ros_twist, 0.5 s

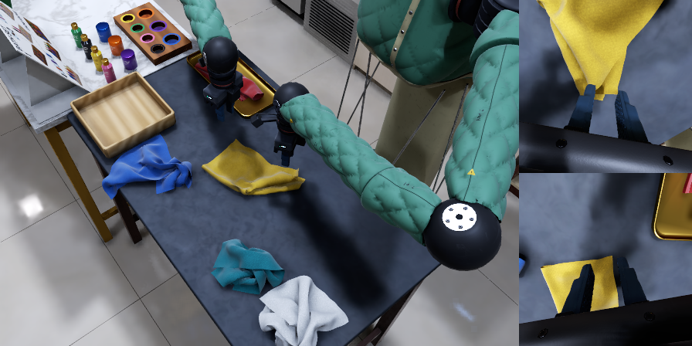R 597 -131 108, 0 0 -100, -93 -38 0, 30. L 521 77 86, 1 2 -100, -77 -63 -2, 26. Base. Camera 992 712 1104, -30 -50 -81, -86 51 0

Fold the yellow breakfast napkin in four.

right_twist: {linear: {x: -0.077, y: -0.020, z: 0.005}, angular: {x: 0.00, y: 0.00, z: 0.17}}
right_gripper: {position: 0.030}
left_twist: {linear: {x: -0.042, y: -0.008, z: -0.069}, angular: {x: 0.06, y: -0.07, z: 0.18}}
left_gripper: {position: 0.024}
cmd_vel: {linear: {x: 0.000, y: 0.000}, angular: {z: 0.000}}
